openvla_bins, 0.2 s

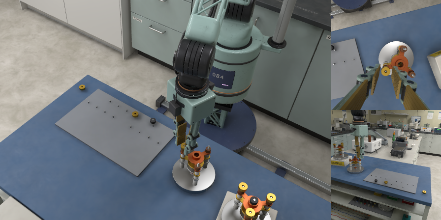R 61 103 1183, -4 68 73, 56 62 -55, 33. Base. Camera 1939, 4 -69 -73

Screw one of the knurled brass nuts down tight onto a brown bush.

128 128 128 130 99 97 1 128 128 128
